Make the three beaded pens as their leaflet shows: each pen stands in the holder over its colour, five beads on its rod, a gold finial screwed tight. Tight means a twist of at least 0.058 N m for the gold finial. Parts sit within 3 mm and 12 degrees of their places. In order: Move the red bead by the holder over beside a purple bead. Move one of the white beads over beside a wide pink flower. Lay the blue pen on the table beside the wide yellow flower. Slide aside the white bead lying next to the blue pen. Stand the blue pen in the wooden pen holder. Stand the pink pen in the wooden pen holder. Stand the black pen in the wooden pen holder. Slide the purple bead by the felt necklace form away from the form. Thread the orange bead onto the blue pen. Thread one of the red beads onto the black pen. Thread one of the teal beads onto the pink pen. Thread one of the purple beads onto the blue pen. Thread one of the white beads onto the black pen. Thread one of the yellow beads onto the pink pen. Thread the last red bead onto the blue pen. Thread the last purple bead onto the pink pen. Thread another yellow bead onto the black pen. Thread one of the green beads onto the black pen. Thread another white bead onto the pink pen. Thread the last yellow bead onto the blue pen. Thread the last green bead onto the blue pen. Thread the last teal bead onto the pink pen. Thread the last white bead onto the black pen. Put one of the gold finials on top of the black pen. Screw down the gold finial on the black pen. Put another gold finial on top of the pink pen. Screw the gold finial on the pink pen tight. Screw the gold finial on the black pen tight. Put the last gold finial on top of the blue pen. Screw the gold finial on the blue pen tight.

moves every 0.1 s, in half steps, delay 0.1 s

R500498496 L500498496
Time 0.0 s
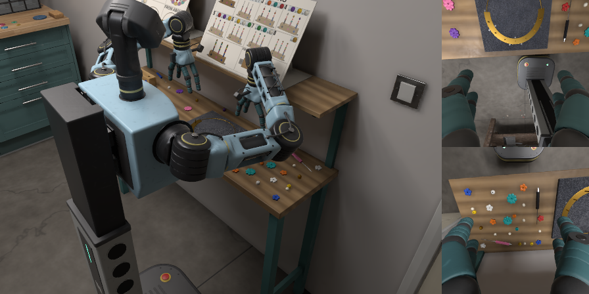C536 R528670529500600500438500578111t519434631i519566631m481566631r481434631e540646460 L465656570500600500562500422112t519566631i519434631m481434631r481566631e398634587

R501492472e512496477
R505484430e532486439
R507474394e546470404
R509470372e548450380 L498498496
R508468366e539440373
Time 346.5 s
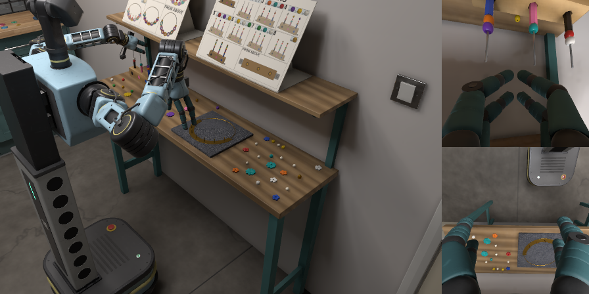C536 R463659514500600500431500572111t519434631i519566631m481566631r481434631e445632446 L399681715549557566420500560004t518510631i519490631m481490631r481510631e302656651

hold
hold
hold
L490518457491526507500
L484536418482552514500
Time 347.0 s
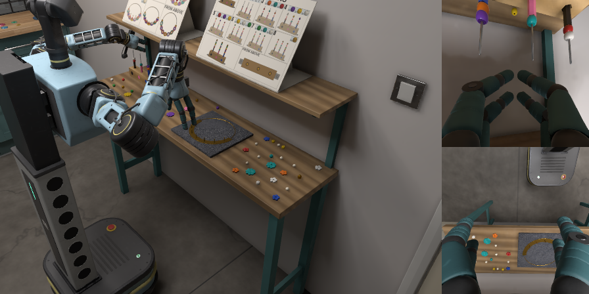C536 R463659514500600500431500572111t519434631i519566631m481566631r481434631e445632446 L399679719545555570416500554004t518510631i519490631m481490631r481510631e304657652

L482542402480562518500
L485538410482558516500
L490534423484552516500
L493534427486550517500
L493532429488548517500
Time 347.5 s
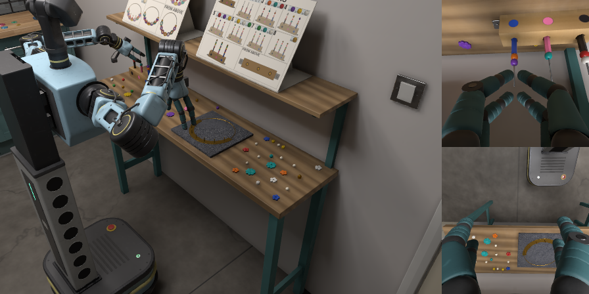C536 R463659514500600500431500572111t519434631i519566631m481566631r481434631e445632446 L397688700560569540445499583004t518510631i519490631m481490631r481510631e293652647

L491532429490548517500
L491532429490548517500
L491532427492548519500
L493532427492546519500
L493532427494546519500
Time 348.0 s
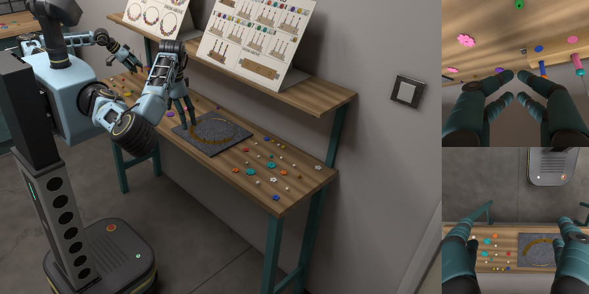C536 R463659514500600500431500572111t519434631i519566631m481566631r481434631e445632446 L395694686560578518472499596004t518510631i519490631m481490631r481510631e292651646

L493532427496546520500
L494532425498546520500
L498532425500546520500
L504532426500546520500
L508532426502546520500
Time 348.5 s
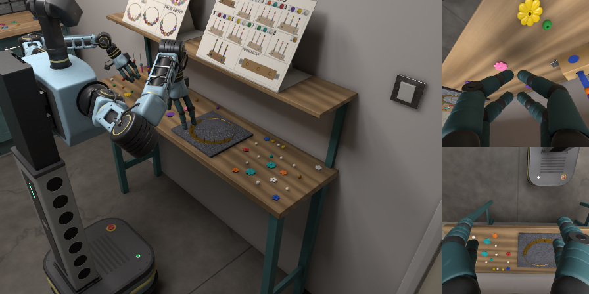C536 R463659514500600500431500572111t519434631i519566631m481566631r481434631e445632446 L394701671552586499504499600004t518510631i519490631m481490631r481510631e293652647

L512532425502546520500
L512532425504546521500
L514530425504546519500
L514530425506546519500e545522517
L512530423508546517500
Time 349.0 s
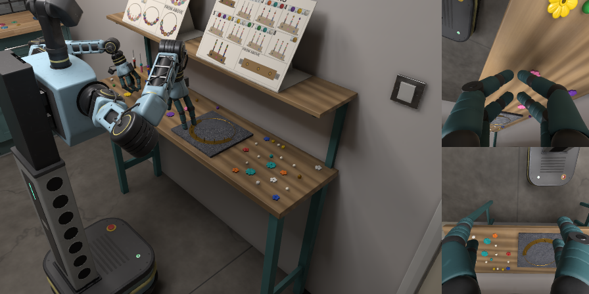C536 R463659514500600500431500572111t519434631i519566631m481566631r481434631e445632446 L396708655536592486536500593004t518510631i519490631m481490631r481510631e300658650

L510530423510546517500
L510532423510544517500
L510532423511544515500
L509530429511542513500
L505520448509532509500
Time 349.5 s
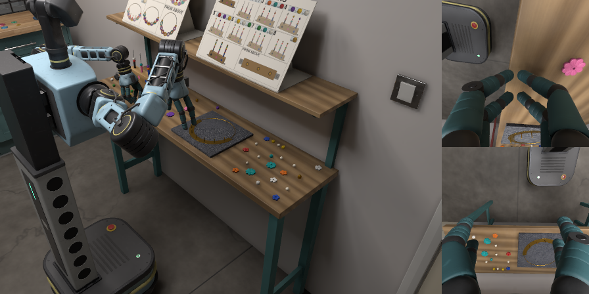C536 R463659514500600500431500572111t519434631i519566631m481566631r481434631e445632446 L399715640520597484564499577004t518510631i519490631m481490631r481510631e310663653

L503510472
L499504488502506502500
L498500496
hold
hold
B503503499
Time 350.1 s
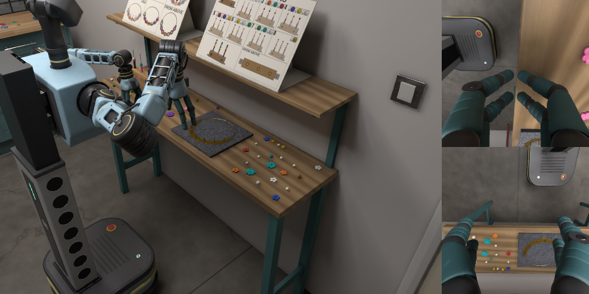C536 R463659514500600500431500572111t519434631i519566631m481566631r481434631e445632446 L399717635515598485572499570004t518510631i519490631m481490631r481510631e315665653

B511511498
B522522496
B531532495
B537538494
B539539493
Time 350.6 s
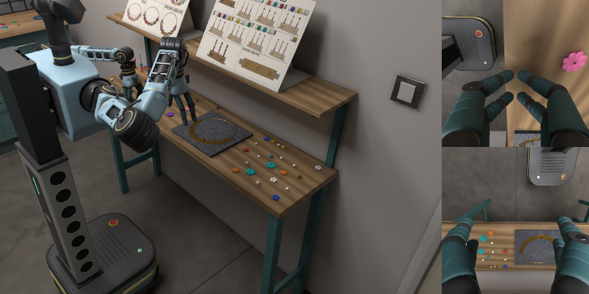C536 R463659524500600501432499573111t519434631i519566631m481566631r481434631e444632457 L400717645515598486572499569004t518510631i519490631m481490631r481510631e316665665

B536536493
B530530495
B520520497
B508509499
hold
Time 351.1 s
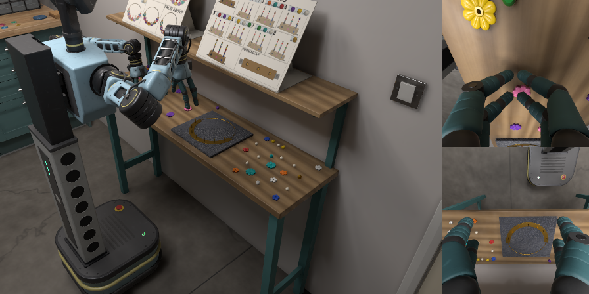C536 R463659548500600500433500574111t519434631i519566631m481566631r481434631e442632479 L403717670515598484574500568004t518510631i519490631m481490631r481510631e319665691

hold
hold
hold
hold
hold
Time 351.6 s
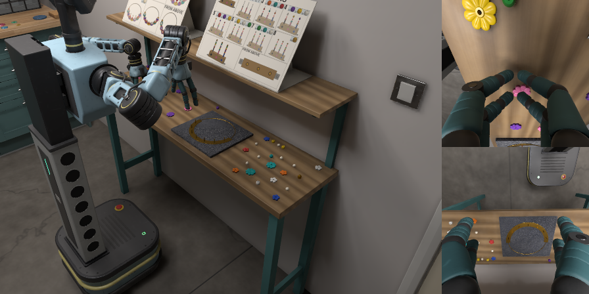C536 R463659547500600500433500574111t519434631i519566631m481566631r481434631e443632479 L403717669515598485574499568004t518510631i519490631m481490631r481510631e320665691

hold
hold
hold
hold
L529496509489500491500
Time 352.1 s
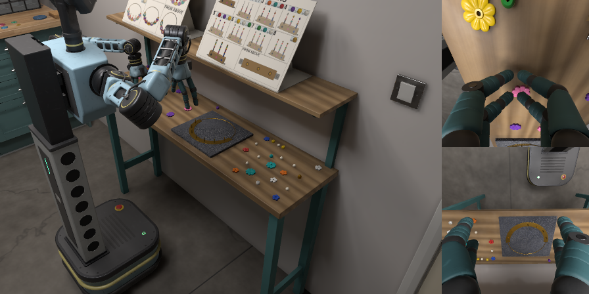C536 R463659547500600500433500574111t519434631i519566631m481566631r481434631e443632479 L403717669515598485574499568004t518510631i519490631m481490631r481510631e319665691

L561494516478502482500
L586492523469502473500
L596494526467502468500
L598492526465500466500
L598492526465498466500
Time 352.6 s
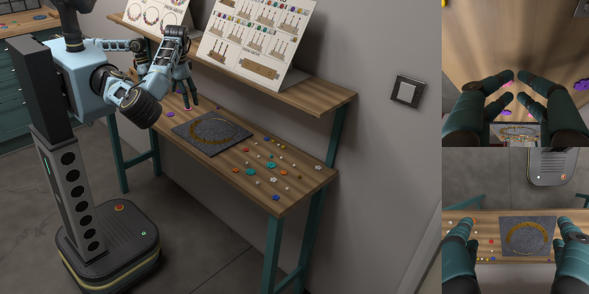C536 R463659547500600500433500574111t519434631i519566631m481566631r481434631e443632479 L415716672525592470574501567004t518510631i519490631m481490631r481510631e325668691

L598494528465498466500
L598494528465498464500
L596496528465498466500
L590496527469498469500
L575498530478498478500
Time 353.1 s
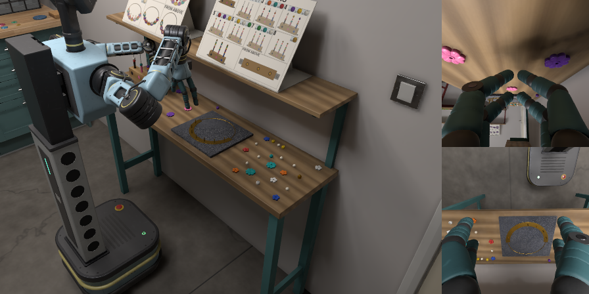C536 R463659547500600500433500574111t519434631i519566631m481566631r481434631e442632479 L436715677544574449575501566004t518510631i519490631m481490631r481510631e337675688

L555498532491498487500
L529500535508498503500
L504500537521498514500
L488502539530498525500
L480502540533500530500
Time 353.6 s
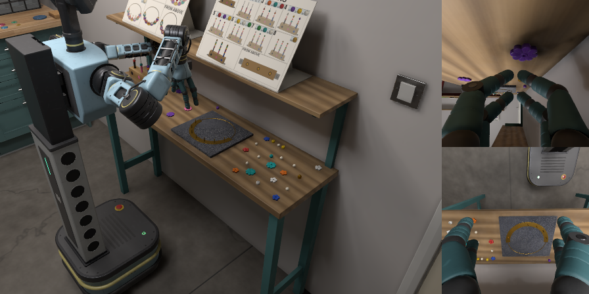C536 R463659547500600500433500574111t519434631i519566631m481566631r481434631e442632479 L446715684548568445574501567004t518510631i519490631m481490631r481510631e348675686

L476502540535500532500
L476502540537500532500
L476504542537500532500
L476504542537500532500
L476506542537500532500
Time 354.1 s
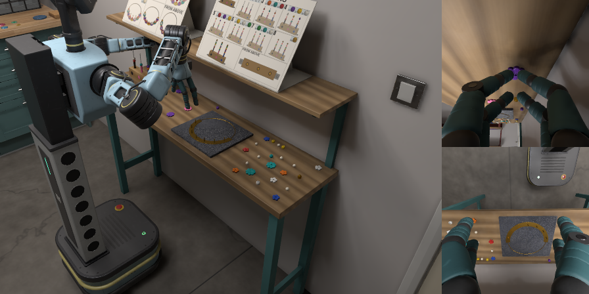C536 R463659547500600500433500574111t519434631i519566631m481566631r481434631e442632479 L442716693532588465574500567004t518510631i519490631m481490631r481510631e352668688

L476504540535500532500
L483502528524500523500
hold
L495500506506500505500
hold
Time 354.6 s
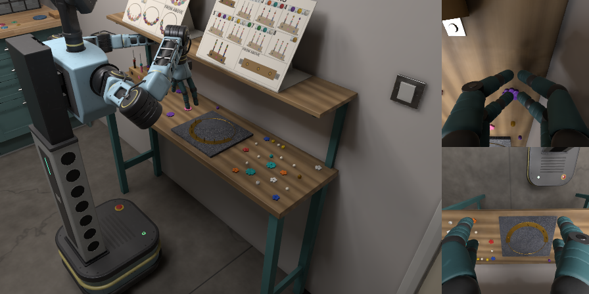C536 R463659547500600500433500574111t519434631i519566631m481566631r481434631e442632479 L438717701514598484574500567004t518510631i519490631m481490631r481510631e356663688

hold
hold
L478500518t500495500i500505500m500505500r500494500
L460500540
L444500557t500495500i500505500m500505500
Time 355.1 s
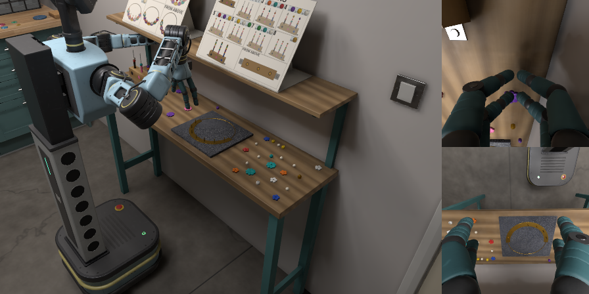C536 R463660547499600500433500574111t519434631i519566631m481566631r481434631e442632479 L436718702514598485574500567000t518508631i519492631m481492631r481508631e356663688

L439500564t500497499i500505498m500505498r500495498
L437500564t500493497i500511495m500510495r500489495
L439500564t500490495i500516492m500515492r500484492
L439500564t500490495i500516492m500516492r500484492
L439498564i500516492
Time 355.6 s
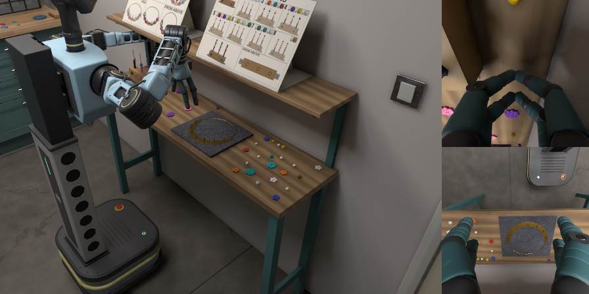C536 R463659547500600500433500574111t519434631i519566631m481566631r481434631e442632479 L424718715514598484574500567000t518505631i519494631m481494631r481505631e348662691

L437500564
L439500562
L439500564
L444500561
L458498542
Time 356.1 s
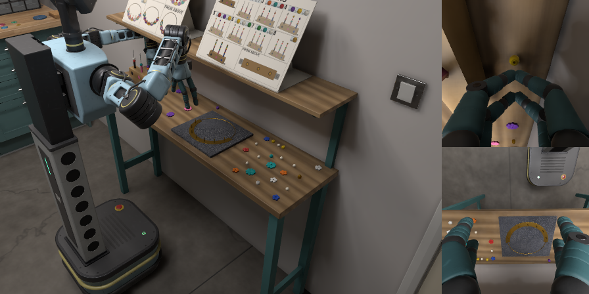C536 R463659547500600500433500574111t519434631i519566631m481566631r481434631e442632479 L412718728514598484574500567000t518505631i519494631m481494631r481505631e343661692

L476498522
hold
hold
hold
L498506502500498500500
L498512504
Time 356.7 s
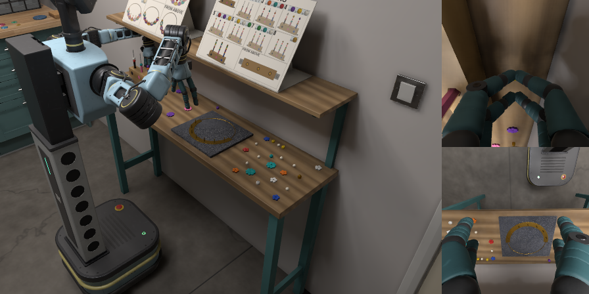C536 R463659547500600500433500574111t519434631i519566631m481566631r481434631e442632479 L408718733514598484574500567000t518505631i519494631m481494631r481505631e342660692

L497518506
L500518504
L498516502
L498514500
hold
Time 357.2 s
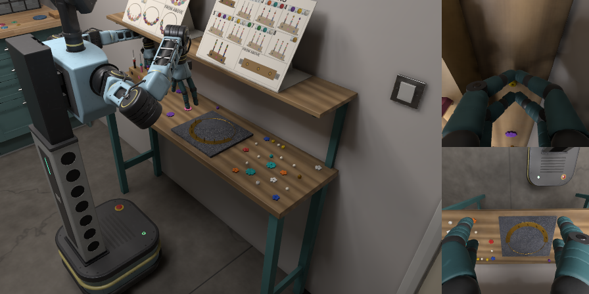C536 R463659547500600500433500574111t519434631i519566631m481566631r481434631e442632479 L408721734514598484574500567000t518505631i519494631m481494631r481505631e343661692

L500504498
L505500494
L509500487
L514500481
L519498476
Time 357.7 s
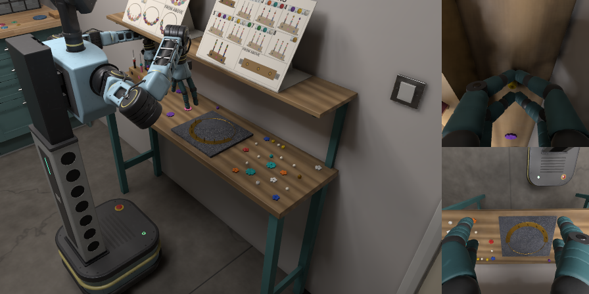C536 R463659547500600500433500574111t519434631i519566631m481566631r481434631e442632479 L409722733514598484574500567000t518505631i519494631m481494631r481505631e343662692

L523498470
L528498467
L530500463
L532500461
L532500461
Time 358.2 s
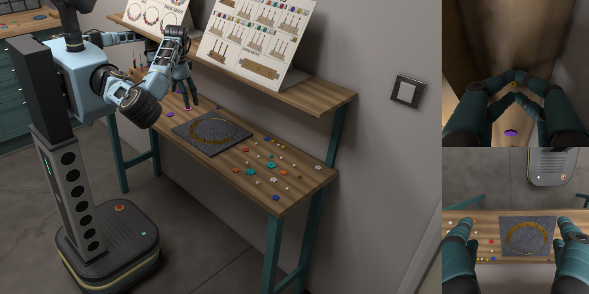C536 R463659547500600500433500574111t519434631i519566631m481566631r481434631e442632479 L414722727514598485574500568000t518505631i519494631m481494631r481505631e344662691

L532498461
L532498461
L534498459
L534498459
L534498459
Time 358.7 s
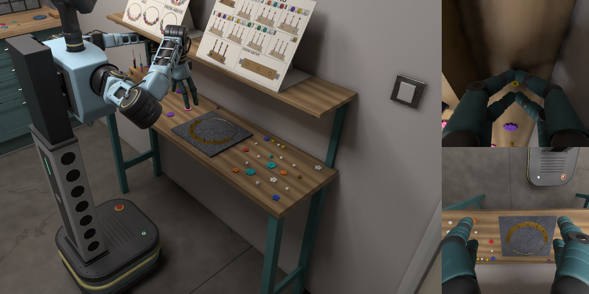C536 R463659547500600500433500574111t519434631i519566631m481566631r481434631e442632479 L422722719514598485574500567000t518505631i519494631m481494631r481505631e347663690

L534498459
L532498461
L532500461
L532500461
L532500461
